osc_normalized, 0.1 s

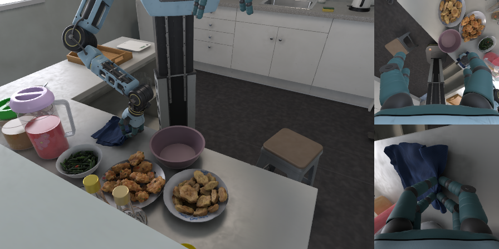R 274 -287 39, -32 -29 -90, 66 61 -43, 0, tips 18 -5 131, 19 11 131, -19 7 132, -19 -8 132. L 495 -5 535, 0 0 -100, 0 -100 0, 112, tips 19 66 131, 19 -66 131, -19 -66 131, -19 66 131. Camera 1120 -270 678, -77 21 -60, 27 96 -1

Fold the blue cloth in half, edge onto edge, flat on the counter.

[0.009, 0.008, -0.006, -0.009, 0.004, -0.003, 0.99, 0.000, 0.000, 0.000, 0.000, 0.000, 0.000, 0.000, 0.000, 0.000, 0.000, 0.000, 0.000, 0.001, 0.002, 0.000, 0.000, 0.000, 0.000, -1.00, 0.000, 0.000, 0.000, 0.000, 0.000, 0.000, 0.000, 0.000, 0.000, 0.000, 0.000, 0.000]
